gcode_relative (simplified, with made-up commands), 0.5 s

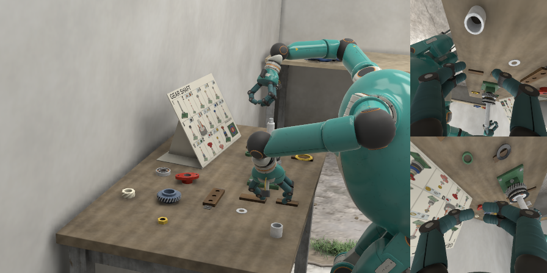R 481 -227 206, 19 57 -80, -88 46 11, 13, tips 0 -16 130, 12 14 130, -12 15 131. L 296 347 99, -10 -54 -83, 99 3 -14, 47, tips 0 34 145, 12 -31 146, -12 -30 146. Camera 60 1807 766, 28 -91 -32, -95 -30 3

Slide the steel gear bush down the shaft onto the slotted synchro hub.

T1 G91 G1 X0.0 Y0.0 Z0.0 A0.0 B0.0 C0.0 S12.7
T2 G91 G1 X-18.8 Y37.4 Z-28.1 A-2.3 B1.1 C-0.6 S48.5
